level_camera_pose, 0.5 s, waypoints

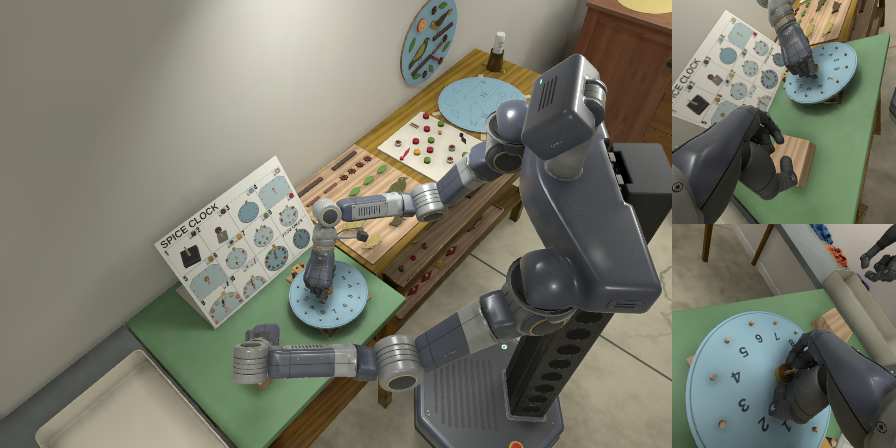R -106 1252 778, 0 100 1, -24 1 -97, 18, tips 17 24 106, 17 70 107, 6 43 74, -10 40 66, -22 39 59. L -216 1139 540, 0 100 0, 6 0 -100, 9, tips 17 -30 106, 18 -64 108, 7 -44 74, -10 -40 66, -21 -39 60. Base. Camera 1296, -5 77 63, 100 7 0
R473813444500600501476501403018t500500500i500500500m500500500r500500500l500500500 L446785385500600500506500400009t500500500i500500500m500500500r500500500l500500500 B500500500

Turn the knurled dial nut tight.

R474813444500600500517500401010t500506498i501493498
